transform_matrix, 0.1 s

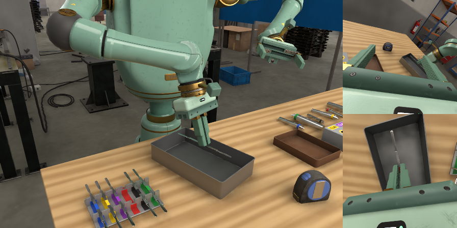R 502 -44 932, 29 14 -95, 42 -91 0, 5. L 383 267 1090, 88 -45 -14, -41 -88 24, 110. Camera 1068 -336 1289, -86 31 -41, 34 94 0
right matrix: 0.859 0.425 0.287 0.502 0.402 -0.905 0.137 -0.044 0.318 -0.002 -0.948 0.932; gripper: 0.005
left matrix: 0.228 -0.411 0.883 0.383 0.158 -0.879 -0.450 0.267 0.961 0.242 -0.136 1.090; gripper: 0.110

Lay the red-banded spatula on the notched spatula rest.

right matrix: 0.859 0.424 0.287 0.506 0.402 -0.906 0.135 -0.052 0.318 0.000 -0.948 0.935; gripper: 0.000
left matrix: 0.228 -0.410 0.883 0.383 0.158 -0.879 -0.450 0.268 0.961 0.242 -0.136 1.090
